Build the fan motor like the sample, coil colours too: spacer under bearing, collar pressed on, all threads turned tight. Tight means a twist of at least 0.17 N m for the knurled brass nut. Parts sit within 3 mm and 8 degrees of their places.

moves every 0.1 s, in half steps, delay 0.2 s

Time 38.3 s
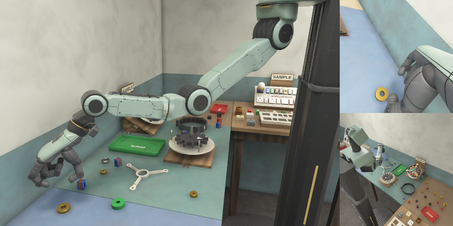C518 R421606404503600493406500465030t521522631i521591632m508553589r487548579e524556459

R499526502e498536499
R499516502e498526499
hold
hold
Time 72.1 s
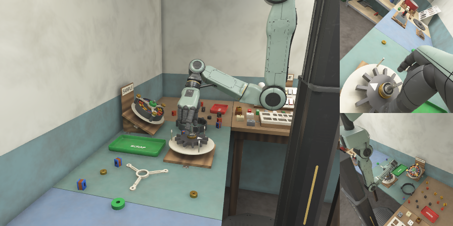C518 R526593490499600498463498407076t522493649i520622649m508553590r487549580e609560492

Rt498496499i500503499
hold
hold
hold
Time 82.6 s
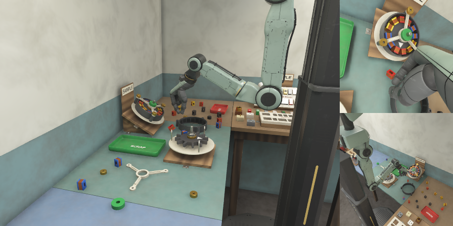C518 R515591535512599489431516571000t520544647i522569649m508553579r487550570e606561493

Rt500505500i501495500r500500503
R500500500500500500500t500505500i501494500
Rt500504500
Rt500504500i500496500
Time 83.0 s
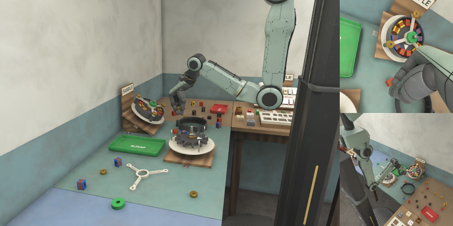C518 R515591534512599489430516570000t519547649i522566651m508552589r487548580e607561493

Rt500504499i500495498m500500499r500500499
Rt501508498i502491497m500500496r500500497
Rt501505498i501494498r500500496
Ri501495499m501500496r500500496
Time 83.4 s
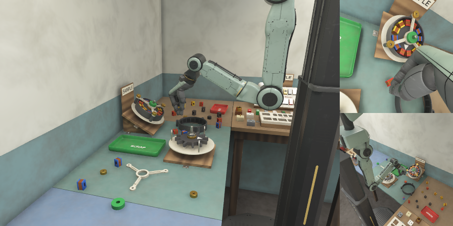C518 R515591534512599489430516570000t519549649i522563650m508552588r487548578e607561493

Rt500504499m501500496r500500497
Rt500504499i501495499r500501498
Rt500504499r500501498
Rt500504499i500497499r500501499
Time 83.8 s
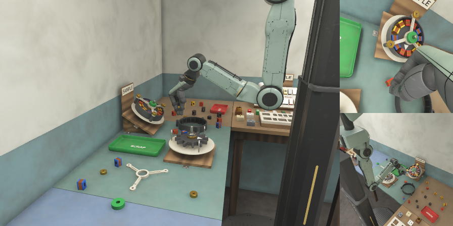C518 R515591534512599489430516570000t519548649i523562650m508553582r487549574e607561493

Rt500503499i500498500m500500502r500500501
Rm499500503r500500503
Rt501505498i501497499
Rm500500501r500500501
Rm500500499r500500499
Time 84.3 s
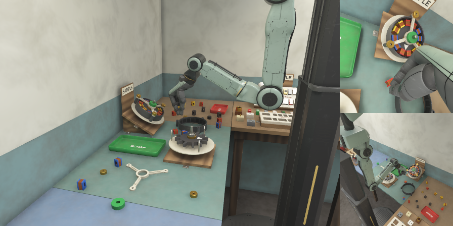C518 R515591534512599489430516570000t520548648i523563651m508552585r487549576e607561493

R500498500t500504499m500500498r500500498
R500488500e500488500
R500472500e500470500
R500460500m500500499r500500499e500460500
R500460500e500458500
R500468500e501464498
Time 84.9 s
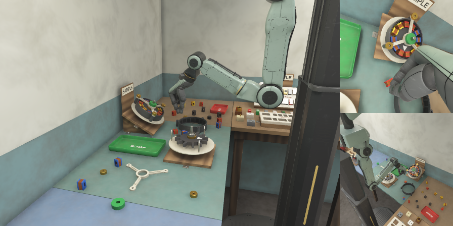C518 R515586534512599489430516570000t519548649i523563651m508552583r487549574e606555493

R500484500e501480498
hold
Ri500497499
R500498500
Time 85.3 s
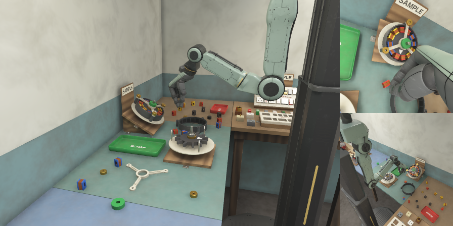C518 R515581534512599489430516570000t519548649i523563651m508552582r487549573e607550493

hold
Rt500503499i501497499
R500502503499508502500t500499499i500501500m500500501r500500501
R499506504499516504500t500488500i499512501m500500504r500499504
R501512506498526506500t500479500i497521500m500500507r500499506
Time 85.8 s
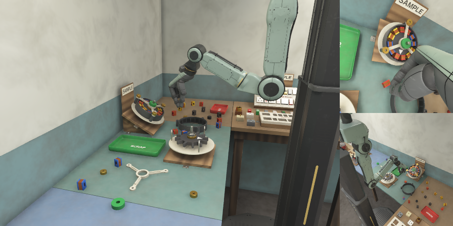C518 R515581534511599488432516572000t519548648i523564651m508552583r487549573e607551493

R500514507498532506500t500480500i497520499
R500516507498534506500t500488500i498512499r500500503
R501516508500536507500t500496500
R501516508500536507500
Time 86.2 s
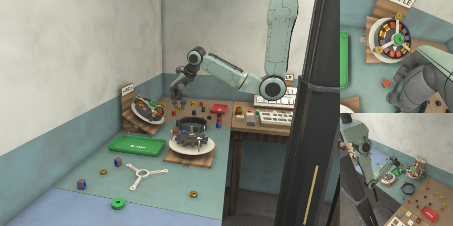C518 R514584536503599485449515585023t519527648i520585650m508552589r487548579e608550492

R500516507500534507500
R500516507501534508500t500501500
R500516507501536508500
R500516507501536508500
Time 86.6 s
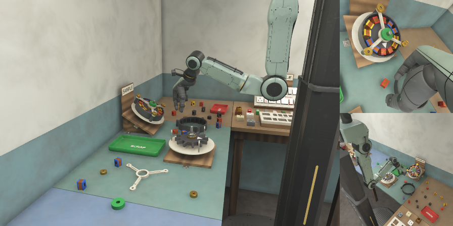C518 R514587538493599485473512596024t519526648i520586650m508552589r487548580e609550492

R498514506501534508500
R500514507502534507500
R501514506504536508500
R499516504504536508500
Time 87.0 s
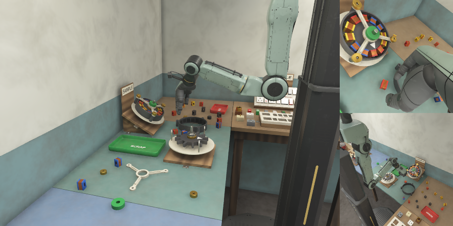C518 R513591539483598490499510599023t519527648i520586650m508552589r487548580e608550493

R499516504502534507500
R498516506504534505500
R498516506505534506500
R496516505505534506500
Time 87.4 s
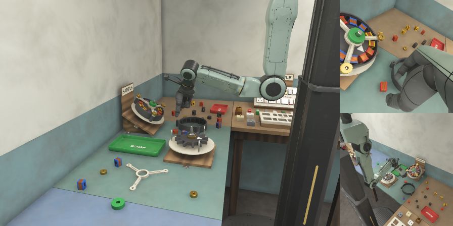C518 R513594541476597498526508596023t519527648i520586650m508552589r487548580e606551494

R499516504505536506500
R499514504506536505500
R498516503505534504500
R496516505505534504500
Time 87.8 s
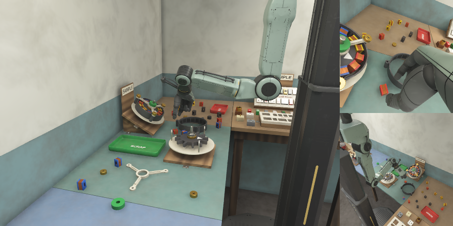C518 R512598543472596510550506586023t519527648i520586650m508552589r487548580e601551495

R496516505506534505500
R496516505508534503500
R496516505506534502500
R496514505506534502500
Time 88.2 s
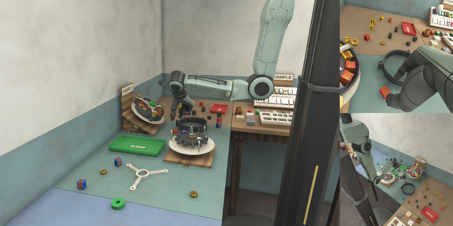C518 R512601544473594522571504570023t519527648i520586650m508552589r487548580e593550496

R496516505508534503500
R495516506509534502500
R495514506507534500500
R494514505507534500500
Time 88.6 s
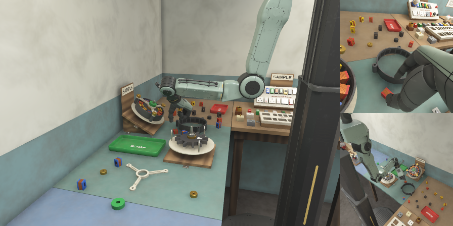C518 R511605546479592534587502549023t519527648i520586650m508552589r487548580e584549497

R494516505506534499500
R496514505506528499500
R498510503503520500500
R499504502500510500500
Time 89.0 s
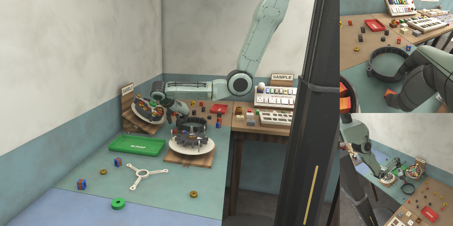C518 R510608547488589543596500526023t519527648i520586650m508552589r487548580e572546499

R500500500
R501500498500500500500
R500500500
hold
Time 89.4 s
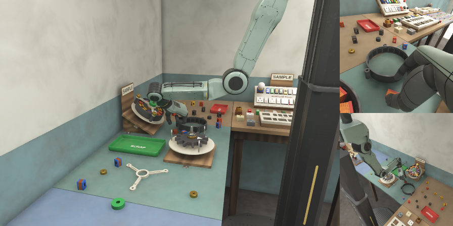C518 R510609548490589544598500522023t519527648i520586650m508552589r487548580e570545499

R500516500
R500536500
R500544500
R498540499
R498534499
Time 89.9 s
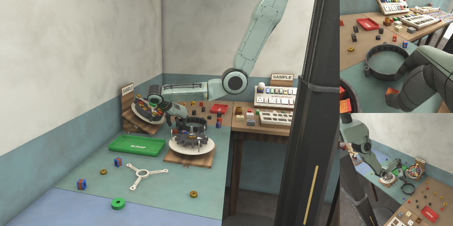C518 R510614548490589544598500522023t519527648i520586650m508552589r487548580e569545499

R500528500
R503516500
hold
R500500500
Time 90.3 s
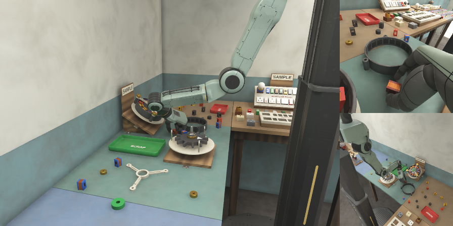C518 R510621548490589544598500522023t519527648i520586650m508552589r487548580e567544500

hold
hold
Rt500504500i500497500
Ri500496500
Rt500504500i500496500
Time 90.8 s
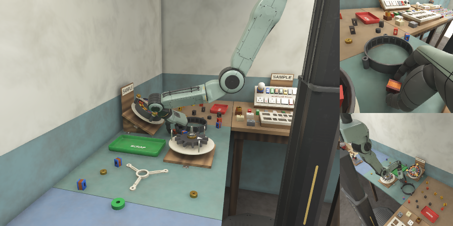C518 R510621548490589544598500522022t519528648i520586650m508552589r487548580e567544500

Rt500503500i500496500
Rt500503500i500496500
Rt500503500i500496500
Rt500503500i501496500
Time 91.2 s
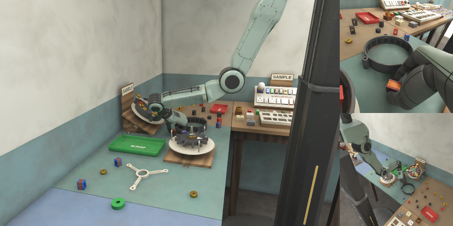C518 R510621548490589544598500522016t519532648i520581650m508552589r487548580e567544500

Rt500503500i501496500
Rt500503500i501496500
Rt500503500i500496500
Rt500503500i500496500
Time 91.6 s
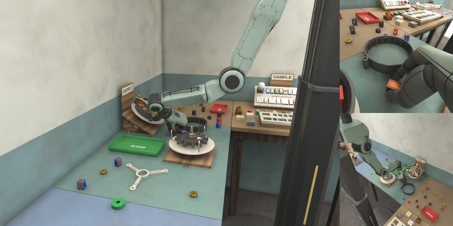C518 R510621548490589544598500522009t520536648i521576650m508552589r487548580e567544500

Rt500501499i500498499
Rt500506498i501493497m500500498r500500498
Rt501511497i502488496m500500496r500500496
Rt501513496i502488496
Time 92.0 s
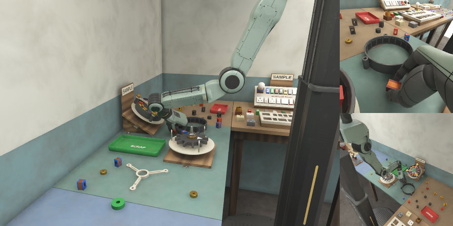C518 R510621548490589544598500522007t520537648i521573650m508553589r487548579e567544500

Rm500500496r500500496
Ri501489497m500500496r500500497
Rm500500496r500500497
R500496500m500500496r500501497
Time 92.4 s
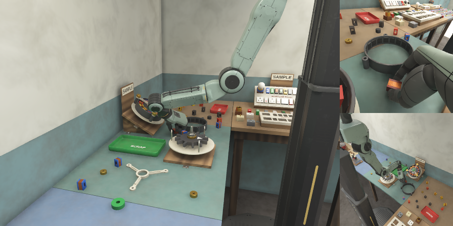C518 R510621548490589544598500522004t519539647i522572649m508553584r487548574e567544500

R500490500
R500470500t502511497i502488496m500500496r500501497
R500448500500498500500
R500444500496488499500m500501497r500501497
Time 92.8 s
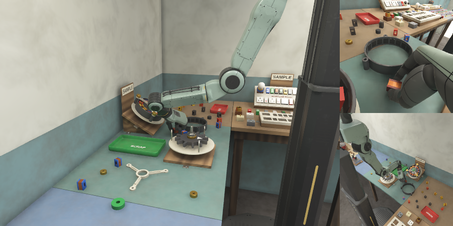C518 R510618548490589544598500522004t519539647i521572650m508553579r487550571e568545500

R500450500492476497500
R500462503491468496500
R499472502489466494500m500500499r500501499
R499476502489466494500
